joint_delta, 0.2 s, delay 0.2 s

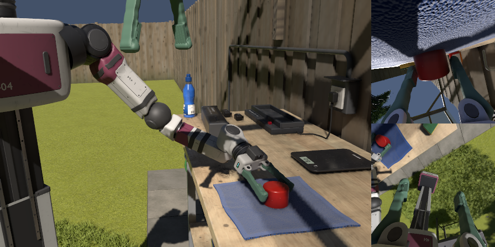R joints 113 6 7 -156 114 -158, 527 18 409, 0 0 -100, 0 -100 0, 100. L joints 17 32 46 -70 38 -93, 578 365 39, 84 -34 -42, 38 93 0, 74. Torso joints 871. Camera 857 -333 412, -61 75 -26, 78 62 -3

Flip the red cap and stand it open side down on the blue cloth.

R486499533501518509500 L474523562474498561526
